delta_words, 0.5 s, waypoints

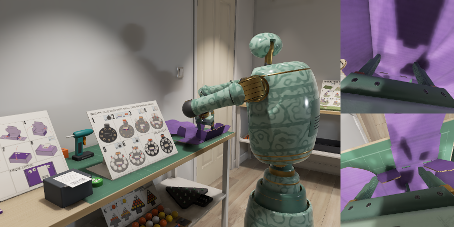R 228 388 1749, -2 100 -10, 78 -5 -63, 110. L 230 432 1635, 20 95 24, -78 0 63, 87. Base. Camera 1249, 0 18 98, 100 1 0

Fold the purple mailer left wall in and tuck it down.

R right 25 up 28 near 21 tipnear 5 ccw 1 tipright 6 close 14 L right 1 down 14 near 1 tipaway 0 open 1 B500500500
